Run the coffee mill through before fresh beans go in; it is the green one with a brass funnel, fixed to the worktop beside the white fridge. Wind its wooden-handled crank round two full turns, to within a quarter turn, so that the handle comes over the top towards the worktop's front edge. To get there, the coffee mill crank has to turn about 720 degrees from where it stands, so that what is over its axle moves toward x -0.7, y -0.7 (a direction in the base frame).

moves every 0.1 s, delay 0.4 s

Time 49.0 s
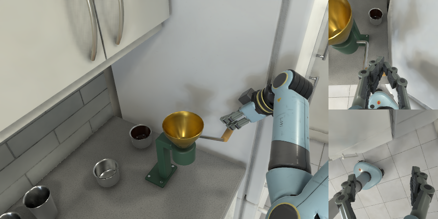C539 R690649479476597507578515561104e720622403 L538642400450577540556494582000e547609302

L483541510502500503500
L477535515502499503500
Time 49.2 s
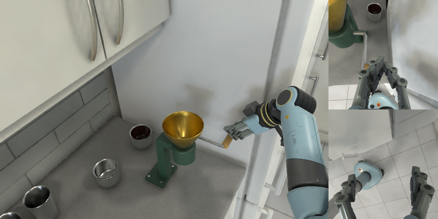C539 R690649479476597507578515561104e720622403 L541650398449575542558493581000e559615296

L472530518501499503500
L467522522501499504500
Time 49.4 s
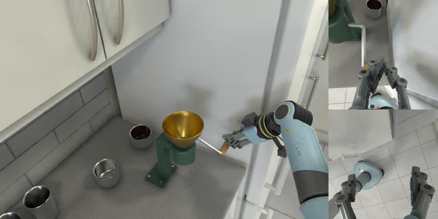C539 R690649479476597507578515561104e720622403 L540659399448573544558493581000e567618294

L464516524501498504500
L463513525501497505500
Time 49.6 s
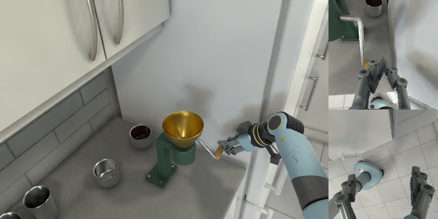C539 R690649479476597507578515561104e720622403 L536667401446571545558493581000e571620296

L464513525500497506500
L464508525500497506500
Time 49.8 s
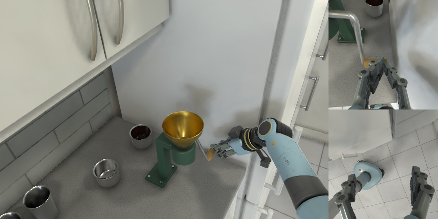C539 R690649479476597507578515561104e720622403 L530673404444570545558494581000e571622300

L463501525501497505500
L462493525501497504500
